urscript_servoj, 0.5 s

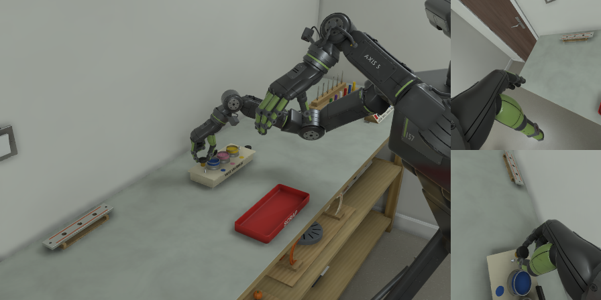R joints 36 39 0 74 37 -76 -6, 579 -477 101, 0 0 -100, 100 -8 0, 10, tips 14 30 124, 16 66 125, 7 44 63, -10 42 56, -22 42 51. L joints 114 19 -75 81 76 -99 60, 534 44 450, 0 0 -100, -100 0 0, 96, tips 15 12 123, 21 -106 124, 4 -106 125, -13 -107 122, -28 -104 102. Torso joints 450. Base. Camera 964 929 885, -28 -84 -46, -95 31 0
servoj([0.6308, 0.6802, -0.0073, 1.2855, 0.6505, -1.3232, -0.1054]) # right
rq_move(228) # right
set_thumb([0.014, 0.030, 0.124]) # right
set_index([0.016, 0.066, 0.125]) # right
set_middle([0.007, 0.044, 0.063]) # right
set_ring([-0.010, 0.042, 0.056]) # right
set_little([-0.022, 0.042, 0.051]) # right
servoj([1.9874, 0.3231, -1.3039, 1.4098, 1.3222, -1.7213, 1.0388]) # left
rq_move(0) # left
set_thumb([0.015, 0.012, 0.123]) # left
set_index([0.021, -0.106, 0.124]) # left
set_middle([0.004, -0.106, 0.125]) # left
set_ring([-0.013, -0.107, 0.122]) # left
set_little([-0.028, -0.104, 0.102]) # left
set_torso([0.450])
set_base([0.000, 0.000, 0.0000])

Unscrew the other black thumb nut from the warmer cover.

servoj([0.6838, 0.5703, -0.0718, 1.3139, 0.2820, -1.3942, 0.3656]) # right
rq_move(255) # right
set_thumb([0.015, 0.042, 0.121]) # right
set_index([0.017, 0.054, 0.122]) # right
set_middle([0.007, 0.044, 0.064]) # right
set_ring([-0.011, 0.042, 0.056]) # right
set_little([-0.021, 0.042, 0.051]) # right
set_base([0.000, 0.000, -0.0003])
